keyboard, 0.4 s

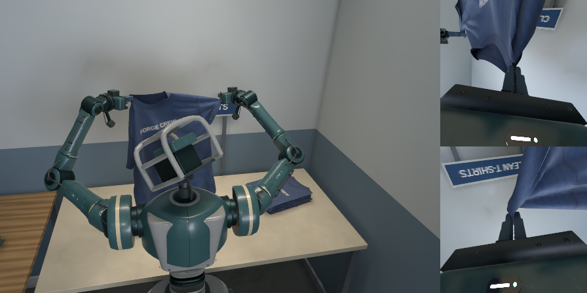R 24 528 1542, -54 21 82, -83 0 -55, 5. L -367 496 1372, 44 15 89, -90 0 44, 2. Base. Camera 2045, 2 46 89, 100 -3 0

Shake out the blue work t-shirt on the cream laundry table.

R> a5 f16 s35 k2 q5 l1 x1 L> a30 f2 w49 q5 x2
